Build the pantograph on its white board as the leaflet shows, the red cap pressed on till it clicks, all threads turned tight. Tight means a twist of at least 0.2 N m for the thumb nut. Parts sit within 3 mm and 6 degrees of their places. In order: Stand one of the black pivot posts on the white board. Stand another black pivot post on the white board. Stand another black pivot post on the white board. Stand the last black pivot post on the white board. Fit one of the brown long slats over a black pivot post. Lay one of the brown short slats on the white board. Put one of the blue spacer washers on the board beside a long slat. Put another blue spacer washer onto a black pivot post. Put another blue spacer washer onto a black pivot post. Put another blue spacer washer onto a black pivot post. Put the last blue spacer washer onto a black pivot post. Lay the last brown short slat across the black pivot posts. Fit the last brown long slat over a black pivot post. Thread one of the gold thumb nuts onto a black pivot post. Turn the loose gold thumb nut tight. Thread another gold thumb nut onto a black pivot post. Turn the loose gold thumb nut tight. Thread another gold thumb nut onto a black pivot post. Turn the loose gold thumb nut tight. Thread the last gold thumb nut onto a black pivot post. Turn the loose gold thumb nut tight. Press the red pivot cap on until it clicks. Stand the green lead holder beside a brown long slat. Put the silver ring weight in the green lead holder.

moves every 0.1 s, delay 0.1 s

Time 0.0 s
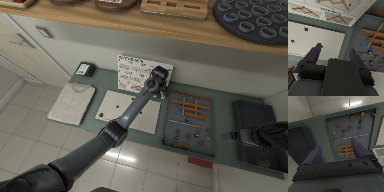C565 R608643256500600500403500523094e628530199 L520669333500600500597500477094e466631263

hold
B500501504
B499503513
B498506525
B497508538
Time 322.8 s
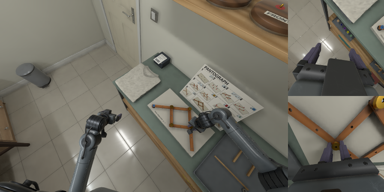C565 R584705285500600500433500575026e616616222 L447679302509588546598502478094e426648189

hold
R500500500500496500500
R500500500500477500500
R500500500500456500500
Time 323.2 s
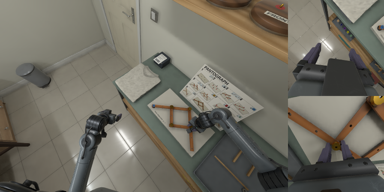C565 R584705284500600500431500572034e615617222 L447680302509588546598502478094e426648189

R500500500500447500500e505489505
R500500500500446500500
R500499501500445500500
R500500500500445500500
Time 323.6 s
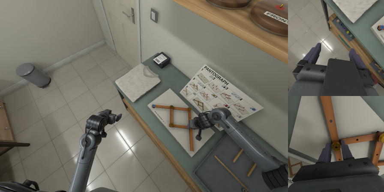C565 R584706284500600500400500501034e617613224 L447680302509588546598502478094e426648189

R500500500500446500500
R500500500500446500500
R500500500500445500500
R500500500500445500500
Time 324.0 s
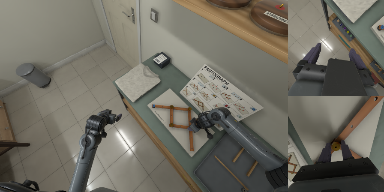C565 R584706284500600500432500427034e618610225 L447680302509588546598502478094e426648189

R500500499500446500500e503490506
R500499500500446500500
R500499500500445500500
R500500500500445500500
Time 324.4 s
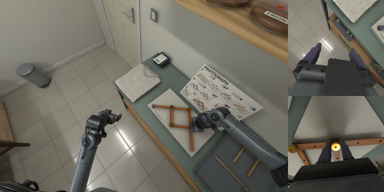C565 R584705284500600500509500400034e619606228 L447680302509588546598502478094e426648189

R500501500500445500500
R500500501500446500500
R500500500500446500500
R499500500500445500500e502489506
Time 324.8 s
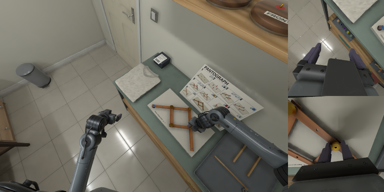C565 R584706285500600500580500440034e620603230 L447680302509588546598502478094e426648189

R500500500500445500500
R500499500500446500500
R500500500500446500500
R500500500500445500500
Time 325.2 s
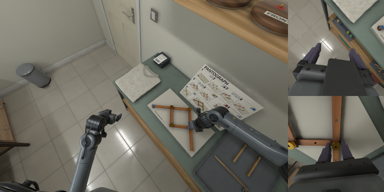C565 R584705284500600500598500519034e620599232 L447680302509588546598502478094e426648189

R500500500500445500500
R500500500500446500500
R500500500500446500500e499488509
R500499500500449500500
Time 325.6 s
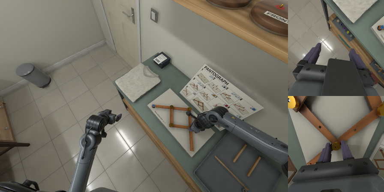C565 R584706284500600500552500586034e620595235 L447680302509588546598502478094e426648189

R500499500500469500500
R500500500500490500500
hold
R500500500500500500466
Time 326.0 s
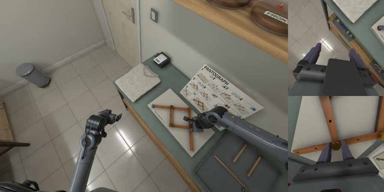C565 R584705284500600500516500599034e620592237 L447680302509588546598502478094e426648189

hold
hold
hold
hold
hold
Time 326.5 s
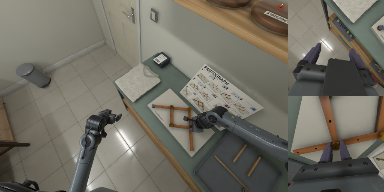C565 R584705284500600500516500599026e620592237 L447680302509588546598502478094e426648189

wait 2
R500500500500523500500
R500500500500546500500
R500500500500554500500
R500500500500554500500
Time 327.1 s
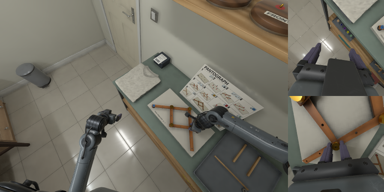C565 R584705284500600500557500582026e620594236 L447680302509588546598502478094e426648189

R500500500500554501500
R500500500500555500500
R500500500500555500500
R500500500500554500500
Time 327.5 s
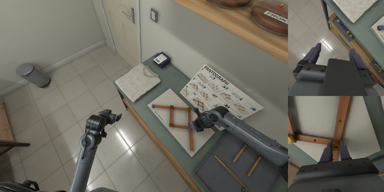C565 R584705284500600500599500513026e620598233 L447680302509588546598502478094e426648189

R500500500500554500500
R500500500500555500500e499506496
R500500500500555500500
R500500500500554500500
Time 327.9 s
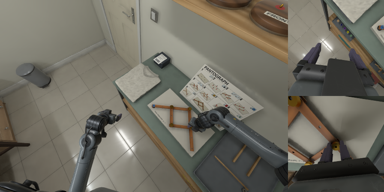C565 R584706284500600500576500435026e620602230 L447680302509588546598502478094e426648189

R500500500500554500500
R500500500500554500500
R500500500500555500500
R500500500500555500500
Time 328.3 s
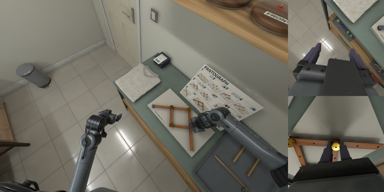C565 R584706285500600500503500400026e620606228 L447680302509588546598502478094e426648189

R500500500500554500500e498506497
R500500500500554500500
R500500500500555501500
R500500500500555501500
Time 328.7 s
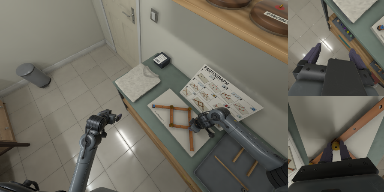C565 R584706285500600500428501431026e618609226 L447680302509588546598502478094e426648189

R500500500500554500500
R500500500500554500500
R500500500500555501500e498506497
R500500500500555501500
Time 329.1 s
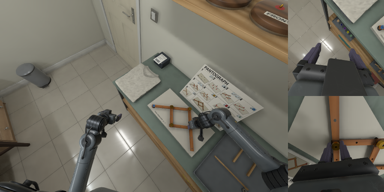C565 R584706285500600500400500507026e617613223 L447680302509588546598502478094e426648189

R500500500500554500500
R500500500500550500510
R500500500500532500507
hold
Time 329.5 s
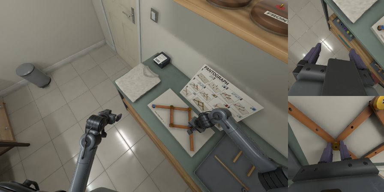C565 R584706285500600500433500574026e616616222 L447680302509588546598502478094e426648189

hold
hold
hold
R500500500500496500500
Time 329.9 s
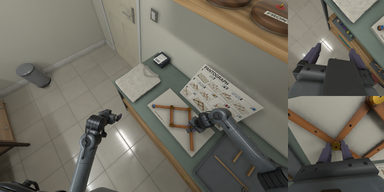C565 R584706285500600500435500576033e615617222 L447680302509588546598502478094e426648189

R500500500500477500500
R500500500500456500500
R500500500500447500500
R500500500500446500500e505489505
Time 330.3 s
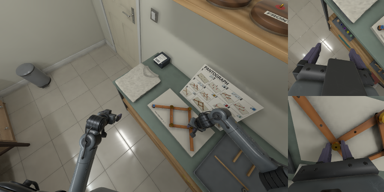C565 R584706285500600500409500541033e616616222 L447680302509588546598502478094e426648189

R500500500500446500500
R500500500500445500500
R500500500500445500500
R500500500500446500500
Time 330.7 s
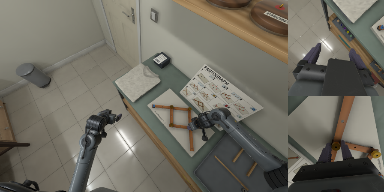C565 R584706284500600500409500459033e618612224 L447680302509588546598502478094e426648189

R500500500500446500500
R500500500500445500500
R501500499500445500500
R501499500500446500500e503489506
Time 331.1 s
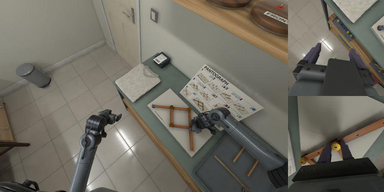C565 R584706284500600500469500405033e619609226 L447680302509588546598502478094e426648189

R500500500500446500500
R500500501500446500500
R499500499500445500500
R500500500500445500500
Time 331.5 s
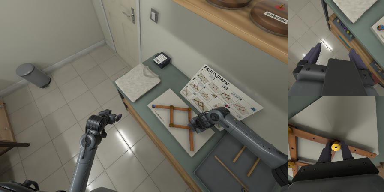C565 R584706284500600500549500413033e620605229 L447680302509588546598502478094e426648189

R500500500500445500500
R499500500500446500500
R500500500501446500500e502489506
R500500500500445500500
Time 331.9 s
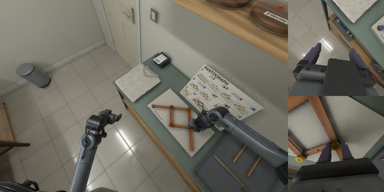C565 R584706284500600500598500478033e620601231 L447680302509588546598502478094e426648189

R501499500500445500500
R500500500500446500500
R500500500500446500500
R500500500500445500500
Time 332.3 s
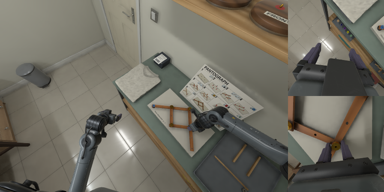C565 R584706284500600500582500558033e620597234 L447680302509588546598502478094e426648189

R500500500500445500500
R500500500500450500500
R500500500500469500500
R500500500500489500500
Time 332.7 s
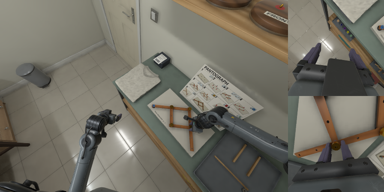C565 R584706284500600500519500598033e620593236 L447680302509588546598502478094e426648189

hold
R500500500500500500467
hold
hold
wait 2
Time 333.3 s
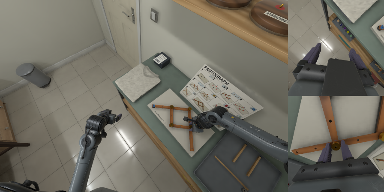C565 R584706284500600500514500599032e620593236 L447680302509588546598502478094e426648189

hold
hold
hold
R500500500500524500500
R500500500500547500500e501504496
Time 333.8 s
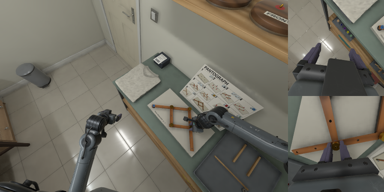C565 R584706284500600500519500598026e620593236 L447680302509588546598502478094e426648189

R500500500500554500500
R500500500500554500500
R500500500500555500500
R500500500500555500500
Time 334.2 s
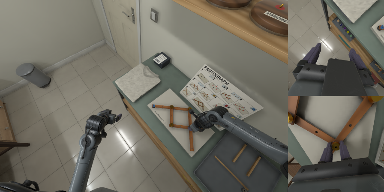C565 R584706284500600500585500553026e620596234 L447680302509588546598502478094e426648189

R500500500500554500500
R500500500500554500500
R500500500500555500500
R500500500500555500500
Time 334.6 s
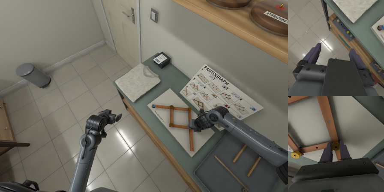C565 R584706284500600500596500472026e620601231 L447680302509588546598502478094e426648189

R500500500500554500500
R500500500500554500500e500505496
R501500500500555500500
R501500500500555500500
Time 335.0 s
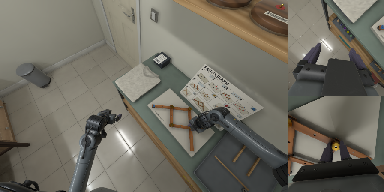C565 R584706284500600500544500410026e620604229 L447680302509588546598502478094e426648189

R501500500500554500500
R501500500500554500500
R501500500500555500500
R501500500499555500500
